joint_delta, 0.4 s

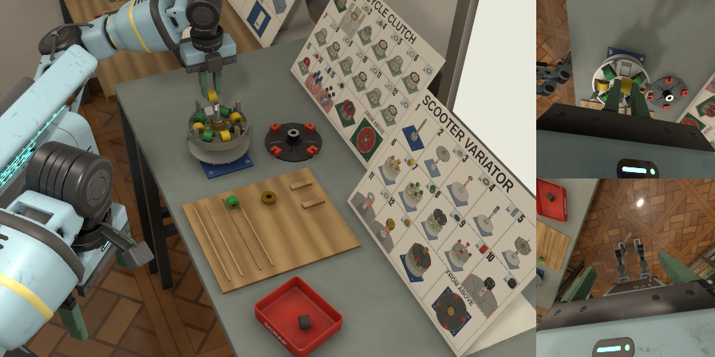R joints 159 15 -81 93 -50 105 -94, 365 -20 1204, 0 0 -100, 0 -100 0, 110. L joints -55 62 105 102 92 -109 116, 207 670 994, 0 0 -100, 74 68 0, 18. Torso joints 373. Base. Camera 750 -457 1946, -24 67 -70, 94 34 0

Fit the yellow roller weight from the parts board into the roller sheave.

L508479443512487549489483 B500500500
